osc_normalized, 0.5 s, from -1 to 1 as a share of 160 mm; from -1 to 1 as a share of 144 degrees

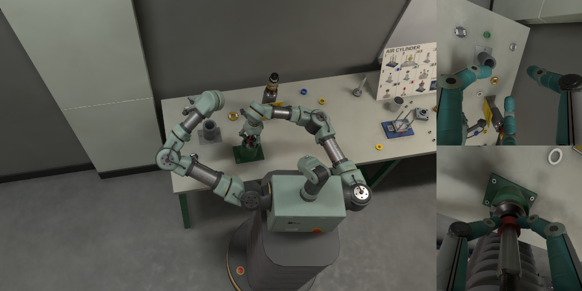R 406 189 992, 0 0 -100, 7 -100 0, 27, tips 0 -22 146, 18 10 146, -19 11 146. L 431 435 1206, 43 24 -87, 45 78 43, 60, tips 0 38 147, 33 -19 146, -33 -19 146. Base. Camera -536 380 2692, 47 -2 -88, 0 -100 2

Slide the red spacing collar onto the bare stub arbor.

[0.003, -0.004, 0.002, 0.000, 0.000, 0.000, 0.82, 0.006, -0.050, 0.026, 0.053, 0.043, 0.035, -0.057, 0.036, 0.039, 0.000, 0.000, 0.000, 0.000, 0.000, 0.000, 0.00, 0.000, 0.037, 0.000, 0.034, -0.022, 0.000, -0.034, -0.022, 0.000, 0.000, 0.000, 0.000]
